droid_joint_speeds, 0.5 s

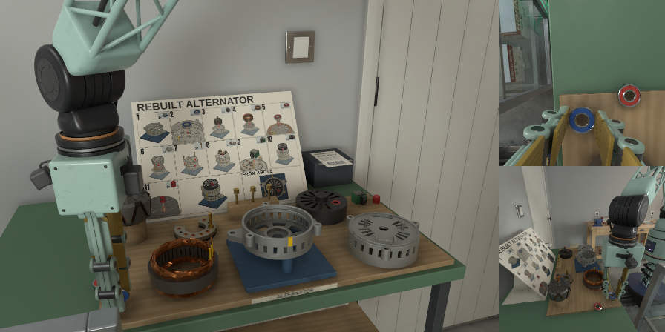R joints -36 59 70 0 51 -44, 821 568 57, 0 0 -100, 98 -18 0, 38. Torso joints 147. Camera 245 492 470, 90 -23 -36, -26 -97 -2

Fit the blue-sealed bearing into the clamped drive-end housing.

[0.12, -0.21, 0.10, -0.01, 0.13, 0.39, 1.00, 0.000]
